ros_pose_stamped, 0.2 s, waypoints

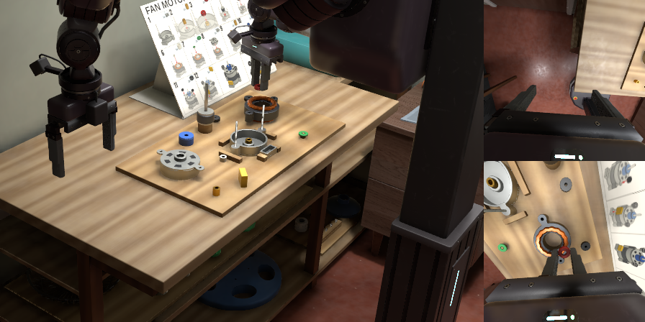R 528 -377 92, 0 -1 -100, 96 -27 0, 23. L 401 369 251, 0 0 -100, 0 -100 0, 110. Base. Camera -478 1218 953, 47 -72 -50, -82 -57 6
right_pose: {position: {x: 0.5278, y: -0.3770, z: 0.0921}, orientation: {x: 0.796, y: 0.606, z: -0.003, w: 0.002}}
right_gripper: {position: 0.0234}
left_pose: {position: {x: 0.4010, y: 0.3689, z: 0.2513}, orientation: {x: 1.000, y: 0.000, z: -0.001, w: 0.000}}
left_gripper: {position: 0.1100}
base: {forward: 0.0000, left: 0.0000, turn_left: 0.000}

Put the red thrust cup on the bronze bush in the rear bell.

right_pose: {position: {x: 0.5147, y: -0.3279, z: 0.0846}, orientation: {x: 0.795, y: 0.606, z: -0.003, w: 0.000}}
right_gripper: {position: 0.0192}
left_pose: {position: {x: 0.4010, y: 0.3689, z: 0.2513}, orientation: {x: 1.000, y: 0.000, z: -0.001, w: 0.001}}
